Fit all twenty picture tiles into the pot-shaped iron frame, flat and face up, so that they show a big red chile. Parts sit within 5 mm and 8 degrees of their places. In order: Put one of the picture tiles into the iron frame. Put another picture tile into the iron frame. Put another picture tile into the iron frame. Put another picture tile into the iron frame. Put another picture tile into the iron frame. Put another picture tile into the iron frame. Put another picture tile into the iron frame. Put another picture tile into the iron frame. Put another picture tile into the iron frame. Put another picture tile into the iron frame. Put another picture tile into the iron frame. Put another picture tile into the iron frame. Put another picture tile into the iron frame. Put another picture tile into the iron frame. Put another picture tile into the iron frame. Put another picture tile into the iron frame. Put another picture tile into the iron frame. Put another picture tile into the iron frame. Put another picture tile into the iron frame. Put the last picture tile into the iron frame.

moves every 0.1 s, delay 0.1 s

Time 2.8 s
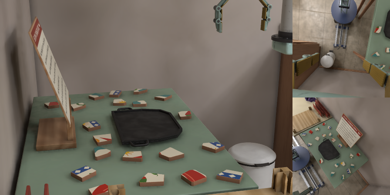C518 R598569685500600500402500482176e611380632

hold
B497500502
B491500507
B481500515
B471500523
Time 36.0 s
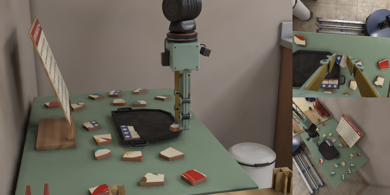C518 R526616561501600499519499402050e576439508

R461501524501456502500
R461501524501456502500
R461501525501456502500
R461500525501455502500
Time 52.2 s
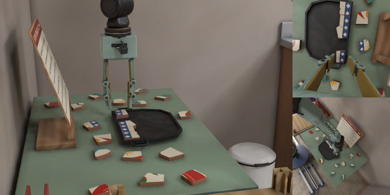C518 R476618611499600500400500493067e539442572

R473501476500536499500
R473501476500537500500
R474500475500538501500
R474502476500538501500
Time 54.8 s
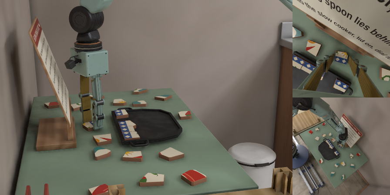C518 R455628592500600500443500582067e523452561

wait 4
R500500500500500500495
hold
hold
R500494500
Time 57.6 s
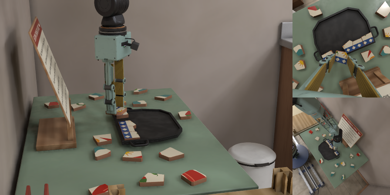C518 R476616597500600500480500402054e539438563

R512504503500462500500
R511506503500466500500
R508507502500474499500
R506507501500484499500
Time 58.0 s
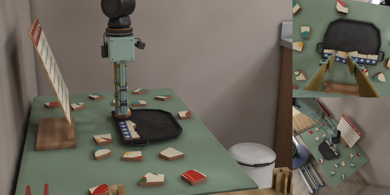C518 R480618598500600500524500403054e540437564

R503505501501493500500
R501503500
R500501500
R499501500500500500500
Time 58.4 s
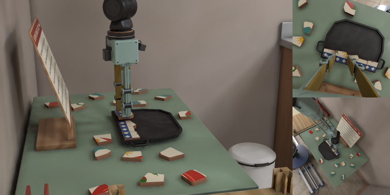C518 R481620598500600500534500406054e539438565

R500500500
hold
hold
R500501501500498500500
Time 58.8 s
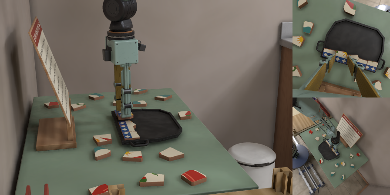C518 R481620598500600500534500406054e539438565

R500502501500497500500
R500504500
R500505500500499500500
R500506500
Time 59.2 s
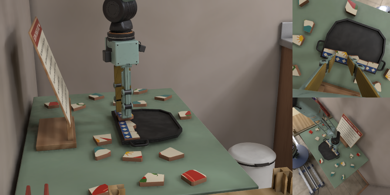C518 R481621598500600500537500407054e539439565

R500505500
R500504500
R499502500
R499501500
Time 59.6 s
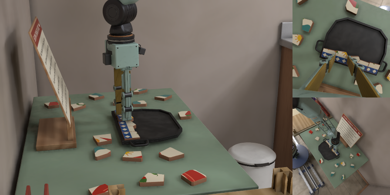C518 R481623598500600500537500407054e537440566

R499501500
hold
hold
R500500500500500500510
R500500500500500500506
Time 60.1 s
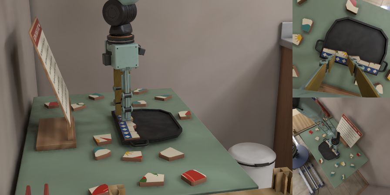C518 R481623598500600500537500407054e537440566

hold
hold
hold
hold
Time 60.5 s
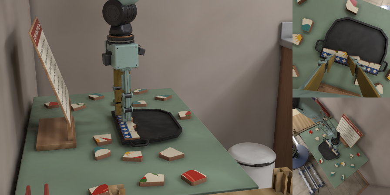C518 R481623598500600500537500407060e537440566

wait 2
R500496500
R500491501500500500496
R500487503
R501487508500499500500
R503491525499497500500
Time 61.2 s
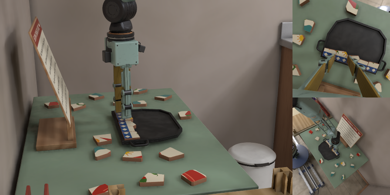C518 R481620599500600500537500407056e540438566

R505496543499495500500
R507500558499494500500
R508501564500493500500
R509500568501492500500
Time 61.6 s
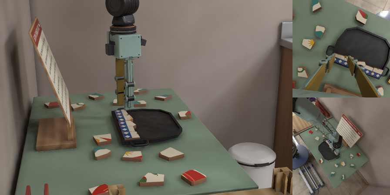C518 R482618614500600499543499410056e542440574

R509501568501492500500
R509501567502493500500
R508501568502493500500
R508501568503493501500
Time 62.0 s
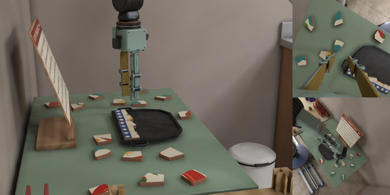C518 R486618645500600498554498416056e547449594

R508501568503493501500
R509501567502493501500
R508502566502493500500
R507504560503493500500
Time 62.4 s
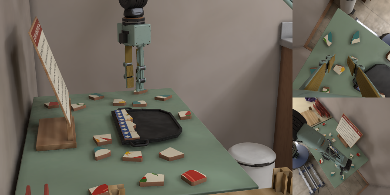C518 R490618673500600497562498422056e550459609

R506505551503494500500
R504507536503496500500
R502507523
R500505509503499501500
